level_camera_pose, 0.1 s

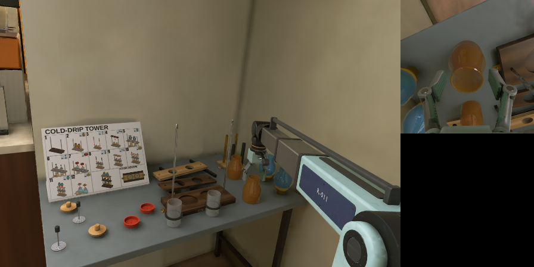R 286 565 1135, 0 100 0, -98 0 -20, 72. Camera 1433, 3 32 95, 100 -9 0
R571641534500600500402500480072

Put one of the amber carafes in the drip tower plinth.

R571641534500600500402500480038
